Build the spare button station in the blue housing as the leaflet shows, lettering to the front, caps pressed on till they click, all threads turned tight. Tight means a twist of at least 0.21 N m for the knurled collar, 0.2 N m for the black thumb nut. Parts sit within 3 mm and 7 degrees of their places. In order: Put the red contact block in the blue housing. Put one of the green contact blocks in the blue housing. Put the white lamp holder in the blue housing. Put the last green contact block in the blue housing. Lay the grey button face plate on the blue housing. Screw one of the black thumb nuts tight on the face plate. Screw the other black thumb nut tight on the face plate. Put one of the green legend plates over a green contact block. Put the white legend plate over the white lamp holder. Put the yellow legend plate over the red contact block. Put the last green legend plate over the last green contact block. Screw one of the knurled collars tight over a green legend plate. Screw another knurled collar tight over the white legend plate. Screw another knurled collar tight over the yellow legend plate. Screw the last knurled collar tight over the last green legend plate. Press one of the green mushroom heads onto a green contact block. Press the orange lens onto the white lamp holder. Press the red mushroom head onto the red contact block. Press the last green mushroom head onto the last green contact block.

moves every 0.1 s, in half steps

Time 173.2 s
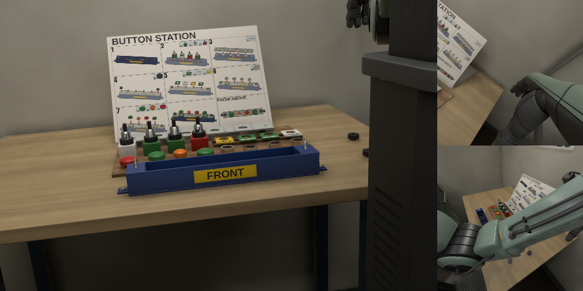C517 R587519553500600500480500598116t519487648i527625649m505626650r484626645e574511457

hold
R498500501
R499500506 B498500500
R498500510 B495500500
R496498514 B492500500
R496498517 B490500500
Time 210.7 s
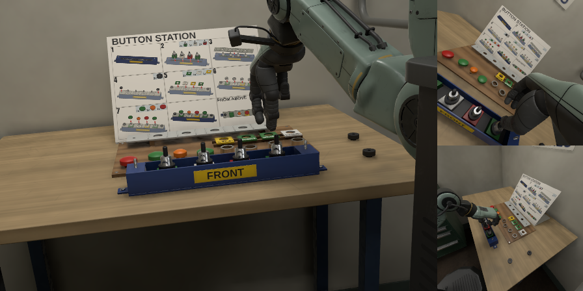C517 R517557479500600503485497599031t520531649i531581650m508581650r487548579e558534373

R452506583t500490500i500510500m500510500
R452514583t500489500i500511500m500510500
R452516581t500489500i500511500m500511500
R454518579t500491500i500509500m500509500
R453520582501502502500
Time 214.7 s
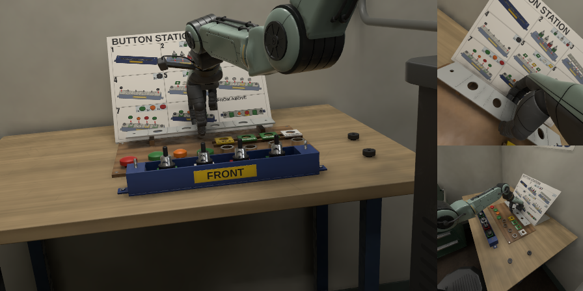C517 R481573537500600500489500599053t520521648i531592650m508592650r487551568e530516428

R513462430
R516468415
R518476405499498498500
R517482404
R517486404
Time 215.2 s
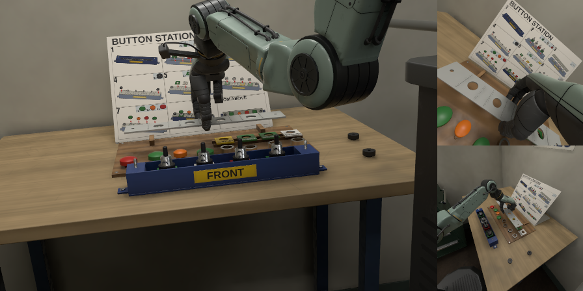C517 R485565514500600501488499599053t520521648i531592650m508592650r487552567e537527410

R518486402
R518486402498498501500
R518486402
R518488402
R518488402
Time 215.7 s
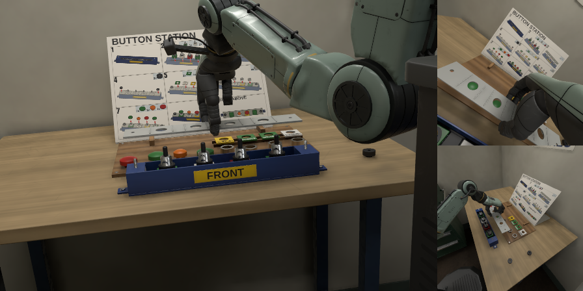C517 R491561488499600501487499599053t520521648i531592650m508592650r487552567e547533390

R517492404
R515498408499498498500
R513508422
R509522457
R501530486
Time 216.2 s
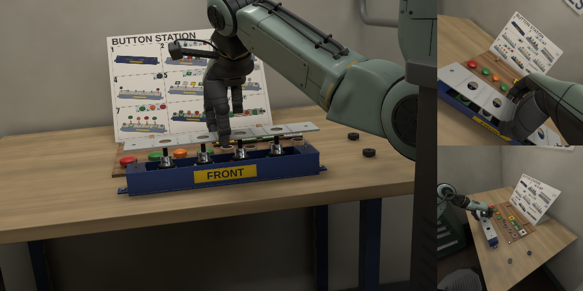C517 R495561468500600501486499599053t520521648i531592650m508592650r487552567e558534375

R499524498
R500512497
R502504496
hold
R500500497
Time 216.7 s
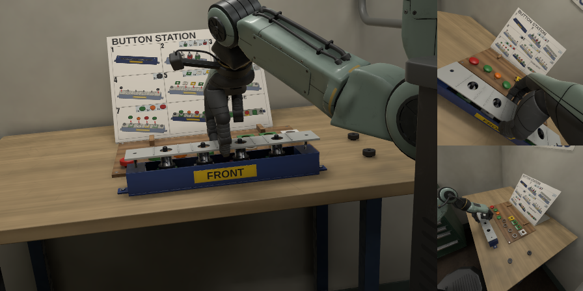C517 R495565468500600500486500599053t520521648i531592650m508592650r487552567e559534374

hold
hold
hold
R500500497
R500502497
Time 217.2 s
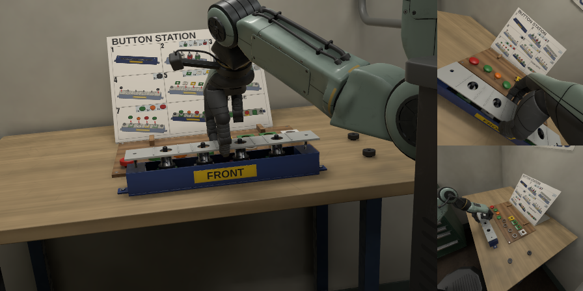C517 R495565468500600500486500599053t520521648i531592650m508592650r487552567e559534374

hold
hold
hold
hold
R499502498
R499506498498500501500
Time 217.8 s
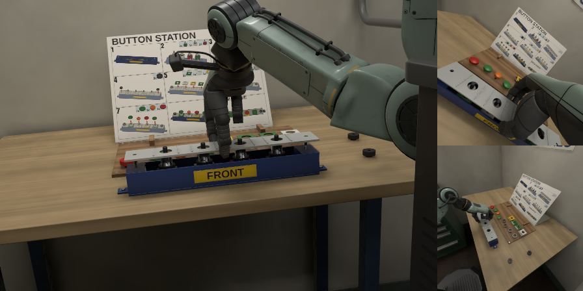C517 R495566468500600500486500599053t520521648i531592650m508592650r487552567e559534374

R499508498
R500510497
R500510497
R500510497
R500510497
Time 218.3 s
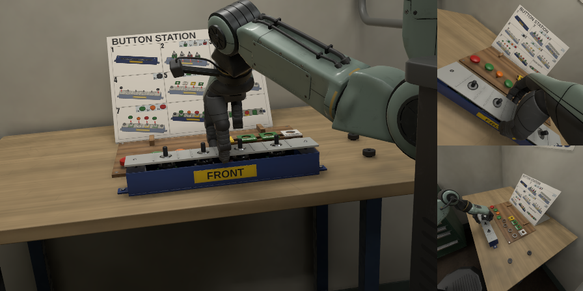C517 R495568468499600499486501599053t520521648i531592650m508592650r487552567e559534374

R500512497
R500510497
R500510497
R500510497
R500508497
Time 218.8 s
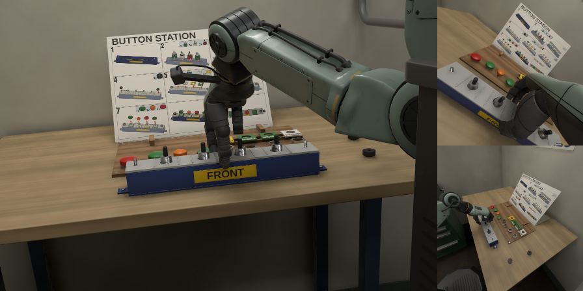C517 R495571468499600500486500599053t520521648i531592650m508592650r487552567e559534374

R500506497
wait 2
R500504497t501515497i500492499m499492498
R500500497t500503500i500499500m500499500
Rt500499500i500501500m500501500
hold
Rt501500500i500501500m500501500
Rt500499500i500501500m500501500
Rt500496500i500504500m500504500
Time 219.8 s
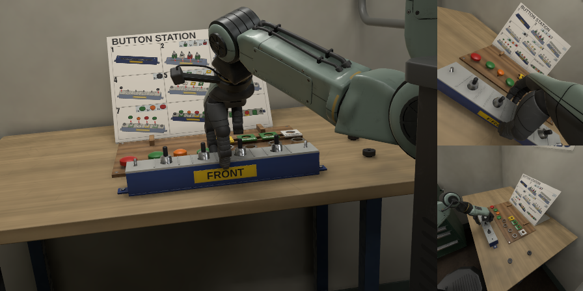C517 R495571468499600499486500599058t520519649i531595650m508595650r487552567e559534374

Rt500494500i500506500m500506500r500498505
Ri500504500m500504500r500499506
R500498497t500498500i500501500m500501500r500499506
R503480497500498500500r500499506
R507462499t500503500i500498500m500498500r500498507
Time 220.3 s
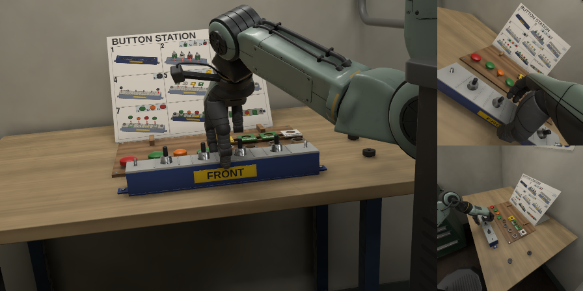C517 R495569468499600499485501599068t520513649i531599650m508599650r487550575e559534374

R533454506500494500500t500507500i500495500m500495500
R564456512500490500500t500509500i500492500m500492500r500499502
R584472517502488499500t500511500i500490500m500490500
R592490518502488499500t500510500i500489500m500490500
R595502518500490500500t500501500i499499500m500499500
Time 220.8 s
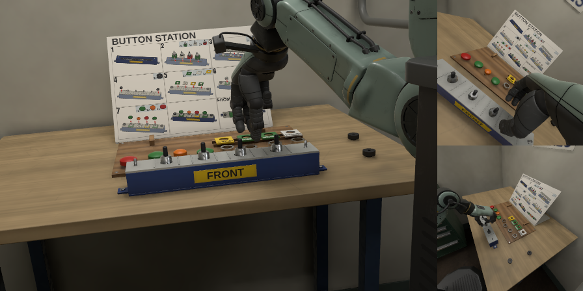C517 R512560472499600500476500597043t520526649i531587650m508588650r487548580e560534370

R593508519500490500500i500499500m500499500
R595510521500490497500t500501500i500497500m500497500
R595510521500490497500t500504500i500495500m500495500
R597510521502490499500t500502500i500499500m500499500
R599510520502490499500t501511498i499495499m500495498r500500498
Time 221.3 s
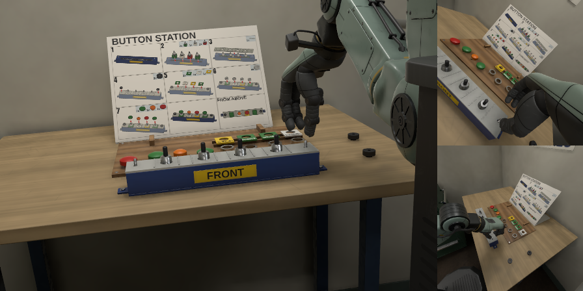C517 R538562479499600499467500594038t520528649i531584650m508584650r487548580e557534369

R599510520500490497500t500501500i500499500m500499500r500500501
R600510521500490497500t500504500i500497500m500497500r500500499
R600514521500490497500t499497501i500501501m500501501r500500501
R599518520500490497500i500501500
R586524517500490497500
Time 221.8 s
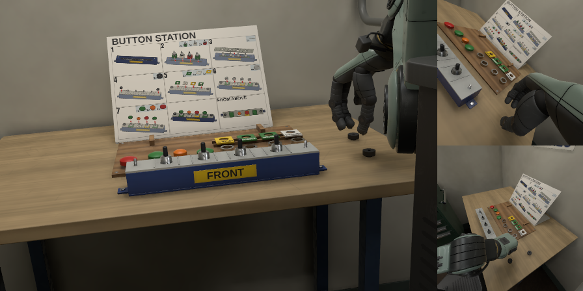C517 R565565486500600500457500590033t520531649i531582650m508582650r487548580e558534380

R567532512500492500500
R540530508500494500500
R517520502
R503510497500500497500
hold
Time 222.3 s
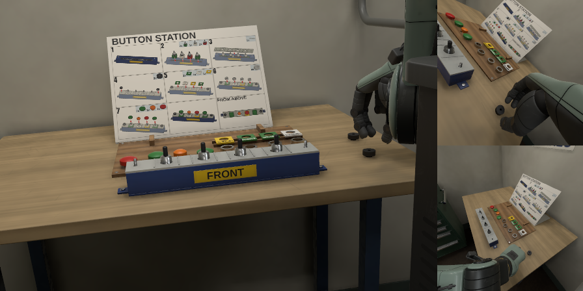C517 R575571488500600500453500588034t520530649i531582650m508582650r487548580e561534385

hold
hold
R490518503
R479532506t500502500i500499500m500498500
R483538504t500506500i500495500m500495500
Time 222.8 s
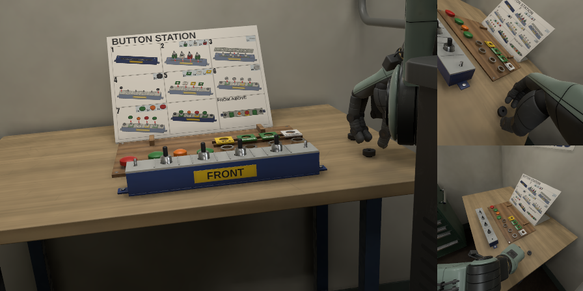C517 R573575489500600500453500588033t520530649i531582650m508582650r487548580e560534384

R493536501m500495500
R499524498t500505500i500495500m500495500
Rt500504500i500495500m500495500
Rt500502500i500495500m500498500
R500502497t500499500i500495500m500500499
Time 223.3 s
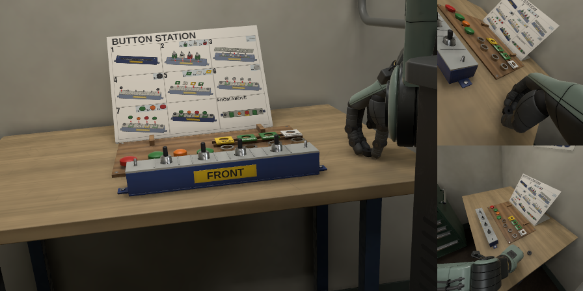C517 R572580490500600500453500588021t520536649i531575650m508576650r487548580e559534384

Rt500504499i500499500m500498499
Rt501511497i499498499m500495498r500500498
R500500497r500500496
R492490494500496500500t501511497i499496498m500494498
R477478488500490500500t500511497i500495498r500500496
